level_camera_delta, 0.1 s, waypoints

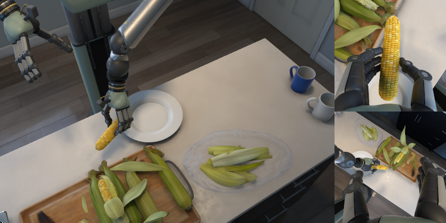R -328 602 632, 56 73 -40, -39 -20 -90, 126, tips 0 -75 145, 23 74 147, 0 74 147, -23 74 147. L -201 950 649, -12 87 -49, -82 20 54, 35, tips 0 27 145, 23 -24 147, 0 -26 146, -23 -23 146. Camera 1063, -1 80 60, 100 1 0

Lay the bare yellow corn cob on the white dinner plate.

R499500499500500500500 L537501538501499500485t500477491i500514496m500512497r500512496
